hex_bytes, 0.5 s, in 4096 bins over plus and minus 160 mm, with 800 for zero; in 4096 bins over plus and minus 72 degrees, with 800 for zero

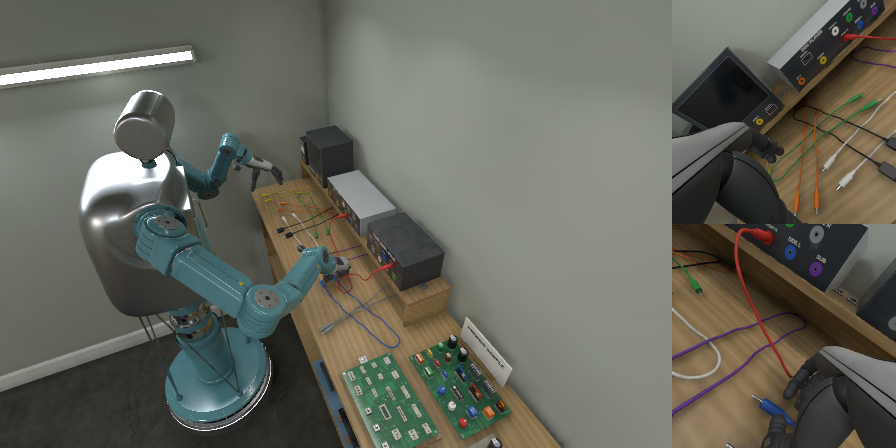R -38 914 844, -15 98 15, 85 5 53, 11, tips 17 28 107, 17 66 108, 6 43 74. L -313 757 1218, 0 100 0, -92 0 -40, 96, tips 15 12 123, 21 -106 124, 4 -106 125. Base. Camera 1743, -2 62 78, 100 4 0

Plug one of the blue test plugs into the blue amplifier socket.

7EB8148998068027FEF6180A83E80280D7BF801800800800800800800800800800000800800800800800800800800800800800800
